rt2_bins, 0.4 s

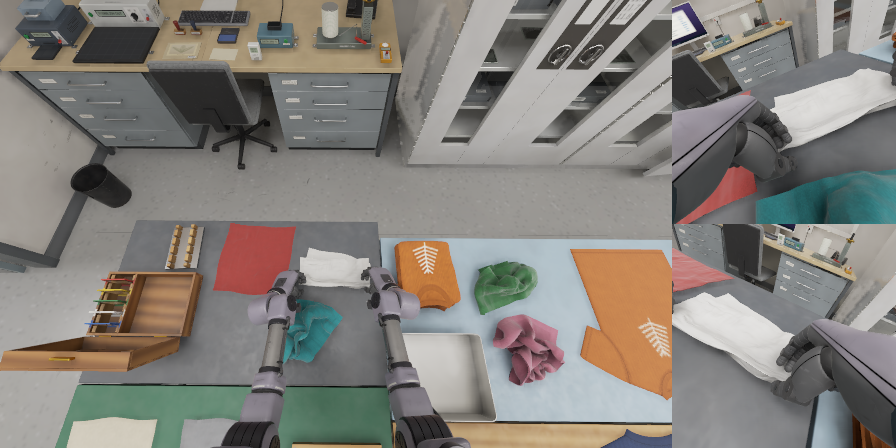R 408 -117 823, -2 32 -95, 100 5 0, 22, tips 15 29 124, 22 67 126, 5 65 125, -11 40 65, -27 37 59. L 407 116 820, -2 -32 -95, -100 6 0, 21, tips 15 -29 124, 22 -65 126, 5 -65 125, -11 -40 66, -27 -37 59. Base. Camera 220 -2 1772, 41 -1 -91, -3 -100 0

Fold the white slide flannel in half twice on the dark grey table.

0 128 128 130 128 128 128 198 128 128 128 128 127 128 128 127 128 128 128 128 128 128 128 128 128 130 128 128 128 197 128 128 128 128 128 128 128 128 128 128 128 128 128 128 128 128 128 128
